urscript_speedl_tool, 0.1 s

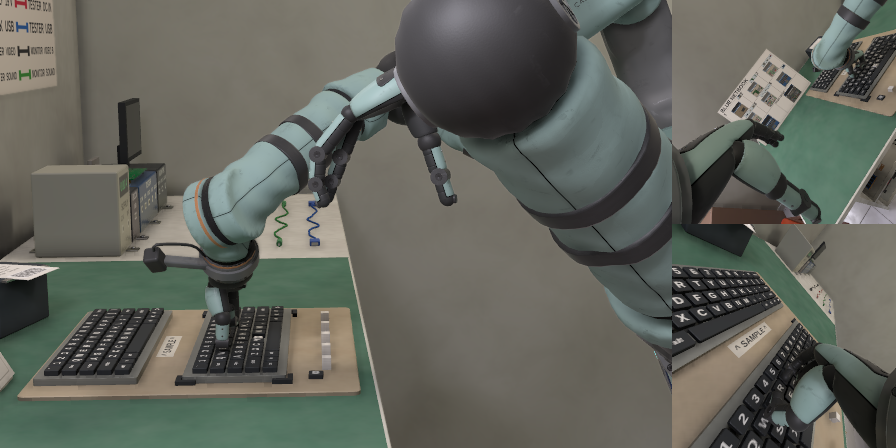R -134 346 1202, 0 100 0, -2 0 100, 9, tips 15 23 90, 15 52 91, 6 38 55. L 39 119 852, 0 100 0, 98 0 -17, 81, tips 13 10 103, 18 -89 104, 3 -90 105. Base. Camera 1183, 0 17 99, 100 1 0

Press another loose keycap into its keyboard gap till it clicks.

speedl(in_tool([0.000, 0.000, -0.020, 0.00, 0.00, 0.00]), a=5) # right
rq_move(230) # right
set_thumb([0.000, 0.036, 0.000]) # right
set_index([0.001, -0.027, -0.002]) # right
set_middle([0.000, -0.010, 0.079]) # right
speedl(in_tool([0.000, 0.000, 0.000, 0.00, 0.00, 0.00]), a=5) # left
rq_move(0) # left
set_thumb([0.000, 0.000, 0.000]) # left
set_index([0.000, 0.000, 0.000]) # left
set_middle([0.000, 0.000, 0.000]) # left
set_base([0.000, 0.000, 0.00])
